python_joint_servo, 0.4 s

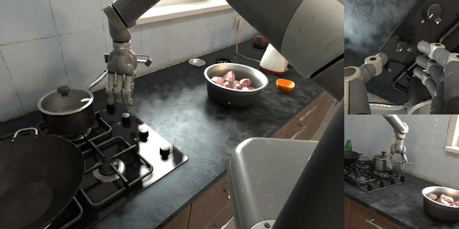R joints -42 58 3 65 -21 68 -146, 570 481 130, -1 0 -100, -99 14 1, 56, tips 0 -40 176, 30 38 178, 0 39 178, -30 38 178. Torso joints 884. Camera -184 291 586, 81 1 -58, 5 -100 4
arm.servo_j([-0.729, 1.007, 0.045, 1.126, -0.365, 1.190, -2.551])
arm.gripper.move(0.056)
arm.move_thumb(0.000, -0.040, 0.176)
arm.move_index(0.030, 0.038, 0.178)
arm.move_middle(0.000, 0.039, 0.178)
arm.move_ring(-0.030, 0.038, 0.178)
torso.move(0.884)

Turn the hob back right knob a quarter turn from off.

arm.servo_j([-0.734, 1.065, 0.049, 1.121, -0.360, 1.122, -2.512])
arm.move_thumb(0.000, -0.041, 0.176)
arm.move_middle(0.000, 0.039, 0.179)
